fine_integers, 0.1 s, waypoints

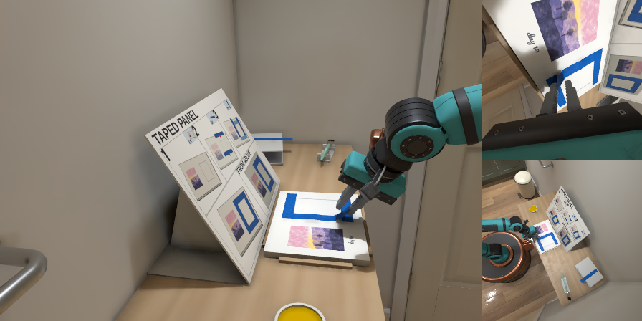R 481 156 47, 54 -1 -84, 70 57 44, 16. Camera 94 714 409, 75 -56 -36, -61 -79 -6
48112,15618,4748,12175,23119,3477,1600

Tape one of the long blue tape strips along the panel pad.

47497,14829,4748,12171,23114,3464,1600
